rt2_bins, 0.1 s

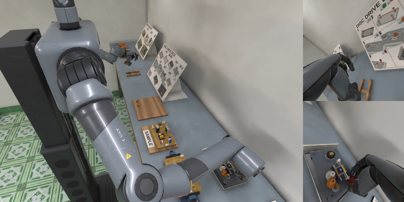R 594 -371 58, 1 -1 -100, 90 44 0, 21, tips 16 28 123, 25 65 124, 6 65 124, -13 40 66. L 360 619 150, 20 28 -94, -74 -59 -33, 20, tips 17 -21 108, 26 -71 109, 6 -44 74, -13 -40 66. Base. Camera 132 -642 714, 23 77 -60, 96 -29 0

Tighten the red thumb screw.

0 128 128 128 128 128 128 201 128 129 128 128 128 128 128 128 128 128 128 128 128 128 128 128 128 128 201 128 128 128 128 128 128 128 128 128 128 128 128 128 128 128
